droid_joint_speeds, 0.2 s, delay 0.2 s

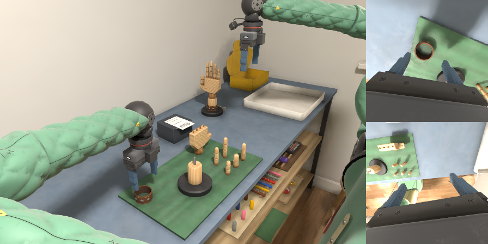R joints 3 115 22 116 -56 100 -147, 526 -491 342, 0 0 -100, 0 -100 0, 110. L joints 113 29 -106 113 -74 78 -100, 657 -4 83, 0 0 -100, 0 -100 0, 80. Torso joints 457. Camera 180 493 603, 50 -75 -44, -84 -54 -3

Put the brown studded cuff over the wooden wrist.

[0.00, 0.00, 0.00, 0.00, 0.00, 0.00, 0.00, 0.00, -0.02, 0.00, -0.01, 0.00, -0.03, -0.01, 0.00, 0.27, 0.000]
